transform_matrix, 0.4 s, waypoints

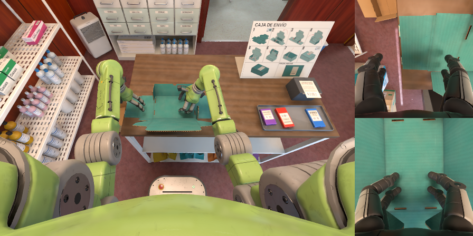R 529 -31 26, 0 40 -91, 100 0 0, 60, tips 18 -38 147, 18 38 147, -18 39 147, -18 -38 146. L 503 255 48, -1 -1 -100, 0 -100 1, 126, tips 19 74 147, 18 -74 147, -18 -74 147, -18 74 146. Base. Head 0 63. Camera 91 1 721, 46 0 -89, 0 -100 0
right matrix: -0.001 1.000 0.005 0.529 0.915 -0.001 0.404 -0.031 0.404 0.005 -0.915 0.026; gripper: 0.060; thumb: 0.018 -0.038 0.147; index: 0.018 0.038 0.147; middle: -0.018 0.039 0.147; ring: -0.018 -0.038 0.146
left matrix: 1.000 -0.002 -0.014 0.503 -0.003 -1.000 -0.007 0.255 -0.014 0.007 -1.000 0.048; gripper: 0.126; thumb: 0.019 0.074 0.147; index: 0.018 -0.074 0.147; middle: -0.018 -0.074 0.147; ring: -0.018 0.074 0.146
base: 0.000 0.000 0.000
head: 0.000 1.098

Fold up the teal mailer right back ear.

right matrix: 0.000 1.000 0.000 0.527 0.913 0.000 0.408 -0.032 0.408 0.000 -0.913 0.011; thumb: 0.018 -0.039 0.147; middle: -0.018 0.047 0.148; ring: -0.018 -0.036 0.148
left matrix: 0.963 -0.002 -0.268 0.437 -0.001 -1.000 0.002 0.298 -0.268 -0.002 -0.963 0.047; thumb: 0.019 0.073 0.147; index: 0.018 -0.073 0.147
